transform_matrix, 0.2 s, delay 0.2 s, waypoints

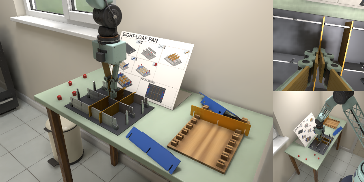R 718 -160 61, 0 0 -100, 0 -100 0, 2. Base. Camera 106 -791 542, 69 55 -47, 62 -78 -1
matrix: 1.000 0.000 -0.003 0.718 0.000 -1.000 0.000 -0.160 -0.003 0.000 -1.000 0.061; gripper: 0.002
base: 0.000 0.000 0.000

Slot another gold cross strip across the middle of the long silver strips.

matrix: 1.000 0.000 0.004 0.719 0.000 -1.000 -0.007 -0.160 0.004 0.007 -1.000 0.055; gripper: 0.000
